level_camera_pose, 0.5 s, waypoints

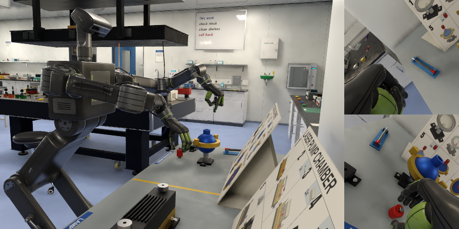R 41 334 1162, 0 100 -1, 93 -1 -37, 39, tips 15 20 124, 21 74 125, 4 74 125, -13 74 122, -28 77 109. L 219 189 1364, -1 100 0, -89 -1 45, 0, tips 21 -44 80, 17 -48 125, 6 -44 75, -10 -40 67, -22 -39 60. Base. Camera 379, 0 16 99, 100 -2 0
R510583541500600499593499463039t500500500i500500500m500500500r500500500l500500500 L555547591499600500411499545000t500500500i500500500m500500500r500500500l500500500 B500500500

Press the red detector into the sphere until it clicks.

R510585541501600500593500463028t500507501i500492500m500492500r500492500l500492500 Lt500500501l500500501
